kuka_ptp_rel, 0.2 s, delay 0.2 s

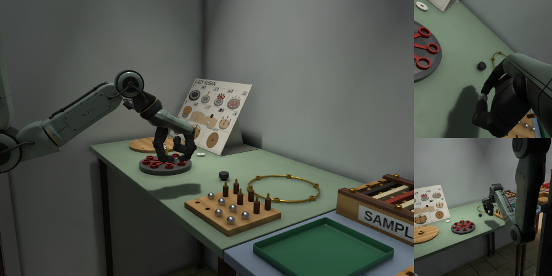R joints 19 -4 126 -2 -84 -7, 506 -141 76, -1 -11 -99, 97 -25 2, 6, tips 22 37 128, 24 70 131, 8 54 76, -14 51 67. Torso joints 610. Base. Camera -20 -947 380, 60 77 -23, 79 -62 1

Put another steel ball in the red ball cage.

PTP_REL {A1 -4.23, A2 0.80, A3 0.01, A4 2.78, A5 -1.07, A6 -1.30}
GRIP(0.0)
